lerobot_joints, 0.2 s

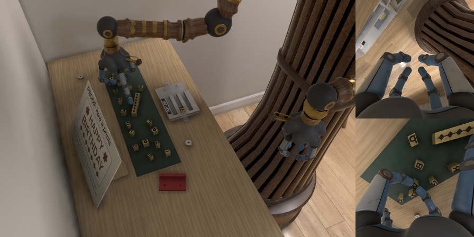R joints 1 15 18 83 -5 -97 -20, 630 -383 842, 0 0 -100, 100 3 0, 18, tips 0 -19 163, 146 0 158, 0 18 163, -144 0 160. L joints -5 -50 1 138 1 -87 94, 177 240 874, 0 0 -100, -1 -100 0, 34, tips 0 27 179, 27 0 179, 0 -27 178, -27 0 179. Torso joints 557. Base. Camera 826 638 1844, -27 -57 -78, -91 42 0
{"right_j1.pos": 0.6, "right_j2.pos": 15.2, "right_j3.pos": 17.7, "right_j4.pos": 83.0, "right_j5.pos": -4.6, "right_j6.pos": -97.5, "right_j7.pos": -20.2, "right_grip.pos": 9, "right_thumb_x.pos": 0.0, "right_thumb_y.pos": -18.8, "right_thumb_z.pos": 163.4, "right_index_x.pos": 145.8, "right_index_y.pos": 0.0, "right_index_z.pos": 157.8, "right_middle_x.pos": 0.3, "right_middle_y.pos": 18.4, "right_middle_z.pos": 162.7, "right_ring_x.pos": -143.7, "right_ring_y.pos": 0.0, "right_ring_z.pos": 159.7, "left_j1.pos": -5.0, "left_j2.pos": -50.0, "left_j3.pos": 1.3, "left_j4.pos": 137.6, "left_j5.pos": 1.1, "left_j6.pos": -87.3, "left_j7.pos": 93.6, "left_grip.pos": 17, "left_thumb_x.pos": 0.0, "left_thumb_y.pos": 26.9, "left_thumb_z.pos": 178.8, "left_index_x.pos": 26.5, "left_index_y.pos": 0.0, "left_index_z.pos": 178.6, "left_middle_x.pos": 0.0, "left_middle_y.pos": -26.6, "left_middle_z.pos": 178.5, "left_ring_x.pos": -27.1, "left_ring_y.pos": 0.1, "left_ring_z.pos": 179.3, "t1.pos": 557.3, "forward.pos": 0.0, "left.pos": 0.0, "turn_left.pos": 0.0}

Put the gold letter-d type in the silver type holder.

{"right_j1.pos": 0.6, "right_j2.pos": 15.1, "right_j3.pos": 17.7, "right_j4.pos": 83.0, "right_j5.pos": -4.6, "right_j6.pos": -97.5, "right_j7.pos": -20.2, "right_grip.pos": 4, "right_thumb_x.pos": 0.0, "right_thumb_y.pos": -12.8, "right_thumb_z.pos": 162.4, "right_index_x.pos": 145.6, "right_index_y.pos": 0.0, "right_index_z.pos": 157.5, "right_middle_x.pos": 0.3, "right_middle_y.pos": 13.4, "right_middle_z.pos": 162.7, "right_ring_x.pos": -145.7, "right_ring_y.pos": 0.0, "right_ring_z.pos": 157.7, "left_j1.pos": -5.0, "left_j2.pos": -50.0, "left_j3.pos": 1.3, "left_j4.pos": 137.6, "left_j5.pos": 1.1, "left_j6.pos": -87.3, "left_j7.pos": 93.6, "left_grip.pos": 18, "left_thumb_x.pos": 0.0, "left_thumb_y.pos": 27.1, "left_thumb_z.pos": 178.6, "left_index_x.pos": 26.7, "left_index_y.pos": 0.0, "left_index_z.pos": 178.6, "left_middle_x.pos": 0.0, "left_middle_y.pos": -27.3, "left_middle_z.pos": 178.8, "left_ring_x.pos": -27.4, "left_ring_y.pos": 0.0, "left_ring_z.pos": 178.8, "t1.pos": 557.3, "forward.pos": 0.1, "left.pos": 0.1, "turn_left.pos": 0.0}
